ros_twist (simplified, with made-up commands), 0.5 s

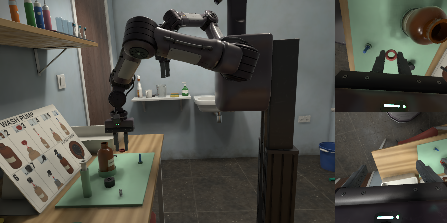R 382 -186 362, 0 0 -100, 0 100 0, 110. L 521 128 88, 1 0 -100, 98 21 1, 26. Base. Camera 165 951 415, 18 -96 -21, -98 -18 -5

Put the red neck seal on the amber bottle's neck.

right_twist: {linear: {x: 0.000, y: 0.000, z: 0.000}, angular: {x: 0.00, y: 0.00, z: 0.00}}
right_gripper: {position: 0.110}
left_twist: {linear: {x: 0.053, y: 0.109, z: 0.149}, angular: {x: 0.00, y: 0.00, z: 0.00}}
left_gripper: {position: 0.020}
cmd_vel: {linear: {x: 0.000, y: 0.000}, angular: {z: 0.000}}
